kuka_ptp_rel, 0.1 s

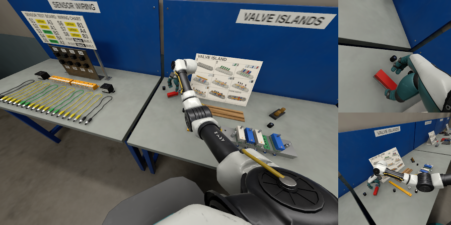R joints 59 14 55 22 -78 -21, 691 -333 87, -1 0 -100, 97 23 -1, 49, tips 15 14 125, 24 77 126, 6 78 125, -10 40 66, -22 39 59. Torso joints 332. Base. Head -23 46. Camera 89 -36 571, 61 -27 -74, -39 -92 2

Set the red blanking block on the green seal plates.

PTP_REL {A1 0.06, A2 -0.30, A3 -1.01, A4 -2.04, A5 1.63, A6 3.30}
GRIP(45.2)
SET_thumb({thumb_x 0.0, thumb_y 1.0, thumb_z 0.0})
SET_index({index_x 0.1, index_y -1.5, index_z 0.1})
SET_middle({middle_x 0.0, middle_y -2.6, middle_z 0.0})
